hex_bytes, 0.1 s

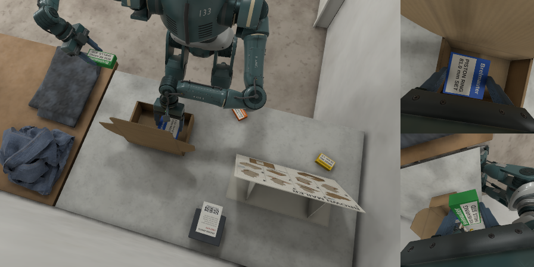R -428 898 638, 47 88 -12, 27 -1 96, 52. L -146 1034 398, -10 94 -34, -96 0 27, 90. Base. Camera 1951, -2 94 33, 100 2 0

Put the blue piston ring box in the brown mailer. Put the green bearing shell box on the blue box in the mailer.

7A97298998008008008B77B881C8E280080080035D800800800
